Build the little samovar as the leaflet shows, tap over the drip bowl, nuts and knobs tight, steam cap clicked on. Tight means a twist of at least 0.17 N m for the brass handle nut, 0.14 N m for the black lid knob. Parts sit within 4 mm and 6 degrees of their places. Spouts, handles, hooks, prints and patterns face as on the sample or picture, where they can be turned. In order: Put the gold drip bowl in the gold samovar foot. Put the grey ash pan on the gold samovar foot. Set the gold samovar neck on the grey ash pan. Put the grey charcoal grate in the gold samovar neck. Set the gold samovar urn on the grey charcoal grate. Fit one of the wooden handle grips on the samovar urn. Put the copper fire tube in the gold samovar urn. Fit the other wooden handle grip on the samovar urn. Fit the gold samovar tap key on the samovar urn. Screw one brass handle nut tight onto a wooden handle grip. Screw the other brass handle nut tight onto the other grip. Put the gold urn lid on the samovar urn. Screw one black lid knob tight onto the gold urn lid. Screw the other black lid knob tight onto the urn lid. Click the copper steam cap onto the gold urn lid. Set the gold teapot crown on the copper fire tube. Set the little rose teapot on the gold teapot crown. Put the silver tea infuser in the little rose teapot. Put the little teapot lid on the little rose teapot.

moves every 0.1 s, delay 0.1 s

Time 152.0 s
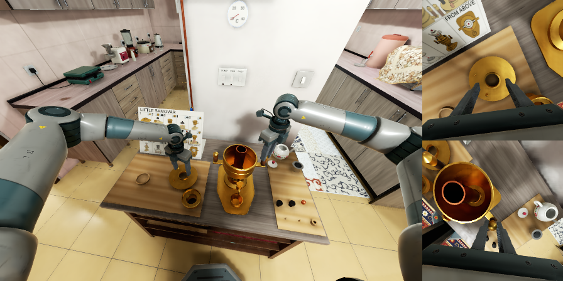C543 R563631359500600500583500556024e634568312 L460667365500600500588500453075e393562328

hold
hold
hold
hold
hold
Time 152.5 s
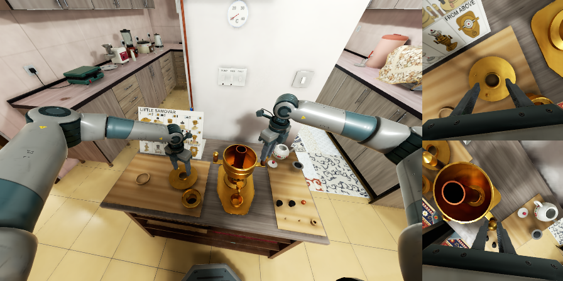C543 R562631359500600500583500556024e634568312 L460667365500600500588500453075e393562327

R499499499500522500500
R499499499500543500500
R499499499499561500500
R499499499499568500500
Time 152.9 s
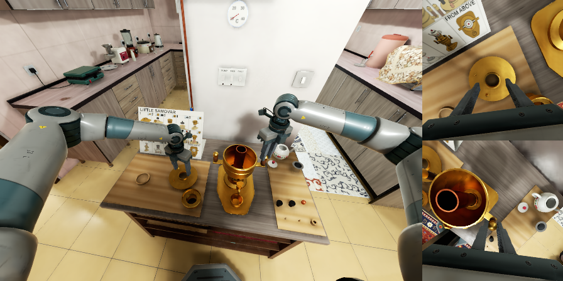C543 R563631359500600500595500533024e634569312 L460667365500600500588500453075e393562327

R499499499499570500500
R499499499500571500500
R499499499500572500500e498504501
R499499499500572500500
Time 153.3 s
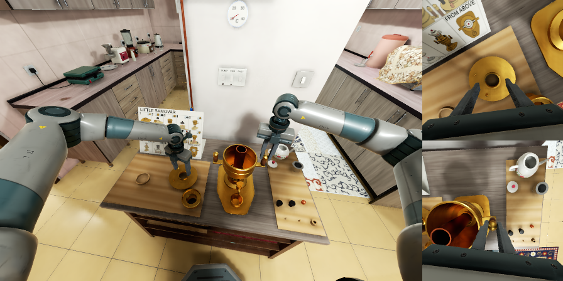C543 R563631359500600500591500458024e633570312 L460667365500600500588500453075e393562327

R499499499500572500500
R499499499500571500500
R499499499500571500500e499502501
R499499499499571500500
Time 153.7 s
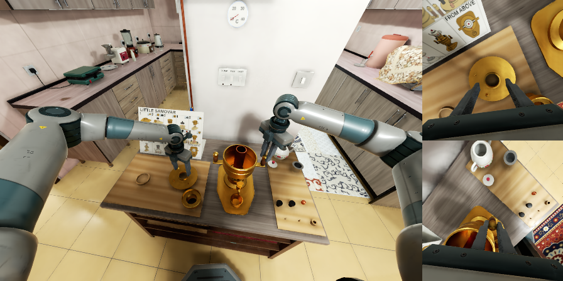C543 R563631359500600500534500406024e633572312 L460667365500600500588500453075e393562327

R499499499499572500500
R499499499499572500500
R499499499499572500500
R499499499499571500500
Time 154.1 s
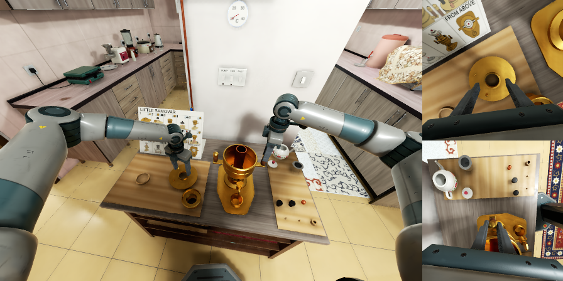C543 R563631359500600500457500410024e633572312 L460667365500600500588500453075e393562327

R499499499500571500500
R499499499500572500500
R499499499500572500500
R499499499500572500500e498504501
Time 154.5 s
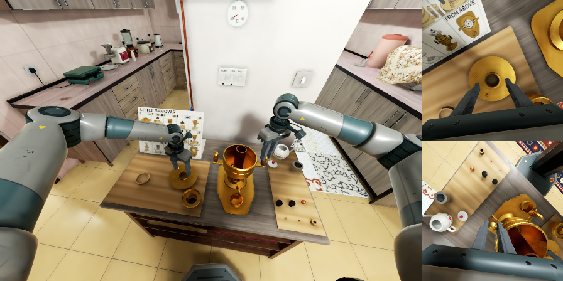C543 R563631359500600500406500466024e633574312 L460667365500600500588500453075e393562327

R499499499500571500500
R499499499500571500500
R499499499499571500500
R499499499499572500500
